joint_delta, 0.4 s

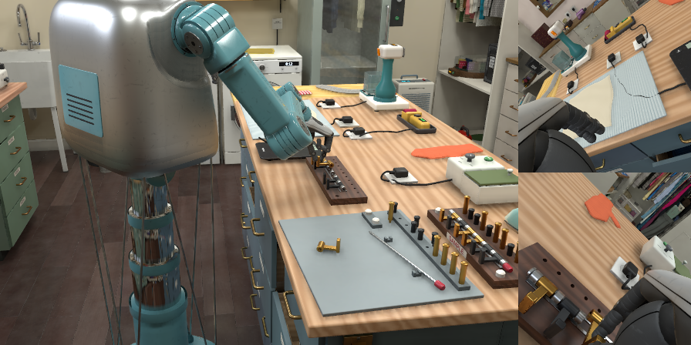R joints 26 27 -44 102 -1 -95 79, 464 -231 74, 0 0 -100, 77 -64 0, 0, tips 15 37 124, 16 55 125, 7 45 63. L joints 92 71 -104 111 -116 45 -144, 479 324 221, 0 0 -100, -97 26 0, 96, tips 15 12 123, 21 -106 124, 4 -106 125. Torso joints 467. Base. Camera -756 -1136 632, 67 64 -37, 69 -73 0

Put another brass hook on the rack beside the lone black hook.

R498488502484488493518500t501512496i502488495m500500500 B500500500
